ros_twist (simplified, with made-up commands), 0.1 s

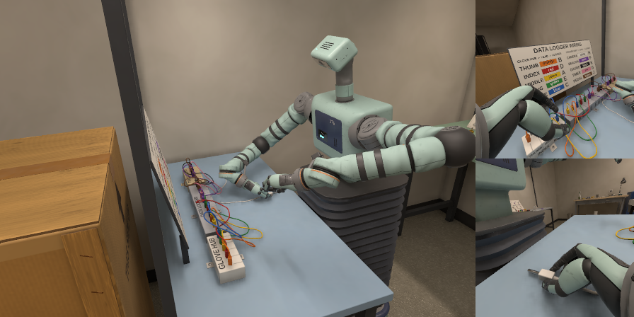R 318 -98 831, -76 -10 -64, -12 99 0, 7, tips 13 25 104, 13 52 105, 5 36 62. L 438 245 1057, 0 -64 -77, -94 25 -21, 16, tips 13 -19 105, 13 -60 105, 5 -36 62. Base. Camera 766 1024 1535, -25 -88 -40, -95 29 -5

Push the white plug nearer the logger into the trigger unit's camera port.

right_twist: {linear: {x: 0.000, y: 0.000, z: 0.000}, angular: {x: 0.00, y: 0.00, z: 0.00}}
right_gripper: {position: 0.002}
right_thumb: {thumb_x: 0.001, thumb_y: 0.016, thumb_z: 0.000}
right_index: {index_x: 0.006, index_y: -0.015, index_z: 0.001}
right_middle: {middle_x: 0.000, middle_y: 0.000, middle_z: 0.000}
left_twist: {linear: {x: 0.000, y: 0.000, z: 0.000}, angular: {x: 0.00, y: 0.00, z: 0.00}}
left_gripper: {position: 0.016}
left_thumb: {thumb_x: 0.000, thumb_y: 0.000, thumb_z: 0.000}
left_index: {index_x: 0.000, index_y: 0.000, index_z: 0.000}
left_middle: {middle_x: 0.000, middle_y: 0.000, middle_z: 0.000}
cmd_vel: {linear: {x: 0.000, y: 0.000}, angular: {z: 0.00}}
